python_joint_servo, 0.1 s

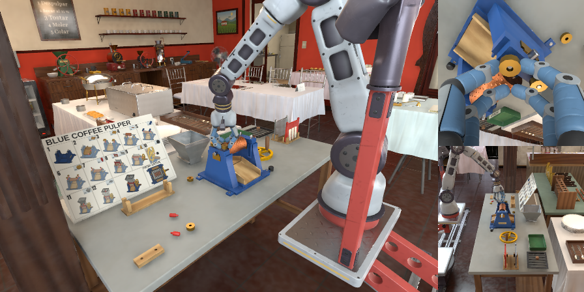R joints -12 14 122 -21 37 -15, 761 42 182, 18 -18 -97, 73 68 0, 21, tips 18 -19 147, 18 18 146, -18 7 143, -18 -9 143. Torso joints 369. Base. Camera 107 699 550, 67 -64 -38, -70 -71 -3
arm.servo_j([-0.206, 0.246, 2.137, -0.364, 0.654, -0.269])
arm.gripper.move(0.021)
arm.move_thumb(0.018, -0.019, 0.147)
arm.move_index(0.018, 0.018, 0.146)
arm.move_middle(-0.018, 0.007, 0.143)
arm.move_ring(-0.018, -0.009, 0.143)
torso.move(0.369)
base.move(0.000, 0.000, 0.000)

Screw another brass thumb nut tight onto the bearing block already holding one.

arm.servo_j([-0.221, 0.294, 2.067, -0.355, 0.811, 0.228])
arm.gripper.move(0.006)
arm.move_thumb(0.019, -0.009, 0.143)
arm.move_index(0.018, 0.005, 0.142)
arm.move_middle(-0.018, 0.005, 0.142)
arm.move_ring(-0.018, -0.007, 0.142)
